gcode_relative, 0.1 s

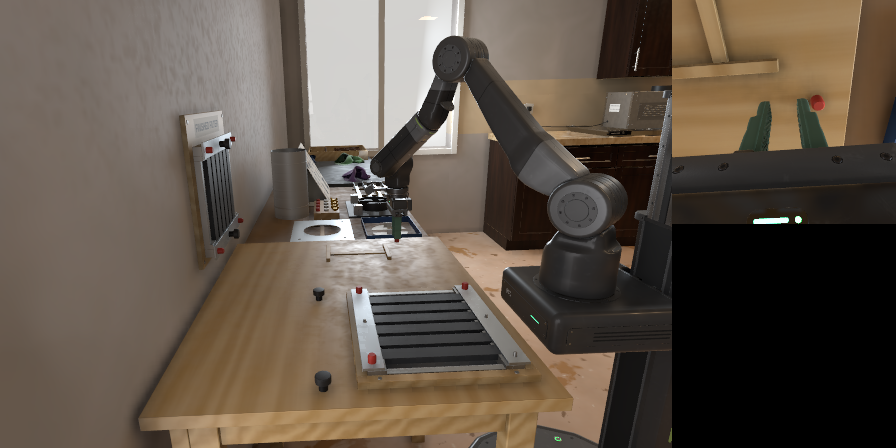R 374 -455 42, 0 1 -100, 1 -100 -1, 26. Base. Camera 591 824 464, -2 -96 -29, -100 3 -3

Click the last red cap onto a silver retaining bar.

G91 G1 X-1.8 Y-7.9 Z-0.7
